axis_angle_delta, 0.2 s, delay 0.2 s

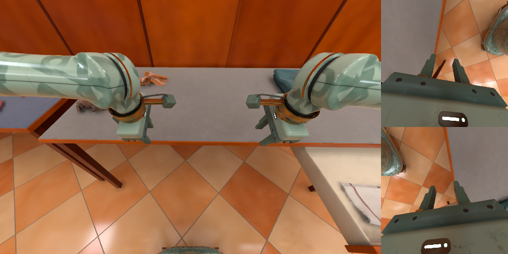R 460 -218 914, 27 0 -96, 96 -2 27, 44. L 465 130 913, 27 0 -96, -96 1 -27, 42. Base. Head 0 48. Camera 218 0 1214, 67 0 -74, 0 -100 0

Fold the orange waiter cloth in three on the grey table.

right position: 0.0 0.0 0.0
left position: 0.0 0.0 0.0
base: 4.1 2.5 0.1
